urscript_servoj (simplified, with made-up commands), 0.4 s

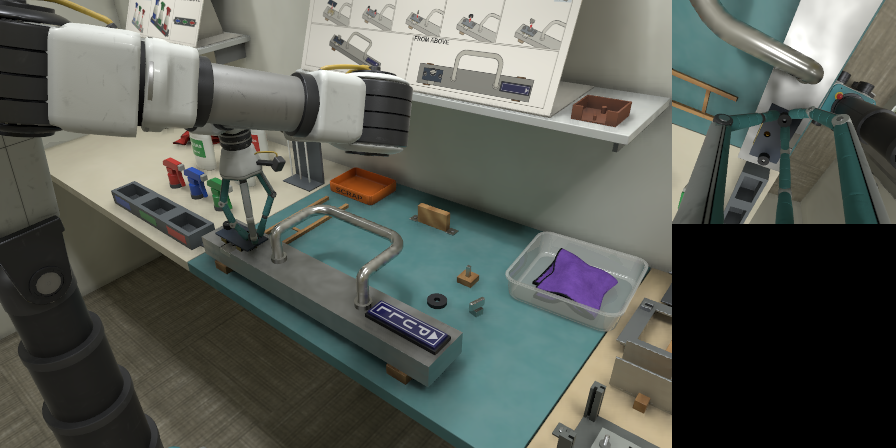R joints 71 27 -100 122 65 -83 -75, 405 9 93, 0 1 -100, -99 12 0, 16, tips 0 -14 199, 14 6 199, -11 8 199. Torso joints 452. Base. Camera -146 -763 672, 61 59 -52, 66 -75 -8
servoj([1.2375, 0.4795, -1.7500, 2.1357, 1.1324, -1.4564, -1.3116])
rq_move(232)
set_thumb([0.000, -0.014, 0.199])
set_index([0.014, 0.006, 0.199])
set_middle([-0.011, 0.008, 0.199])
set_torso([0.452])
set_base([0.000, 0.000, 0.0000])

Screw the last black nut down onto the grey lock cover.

servoj([1.1158, 0.4805, -1.6311, 2.1281, 1.0770, -1.5607, -0.3719])
rq_move(254)
set_thumb([-0.001, -0.003, 0.195])
set_index([-0.007, 0.001, 0.191])
set_middle([0.006, -0.004, 0.191])
set_base([0.000, 0.000, -0.0002])
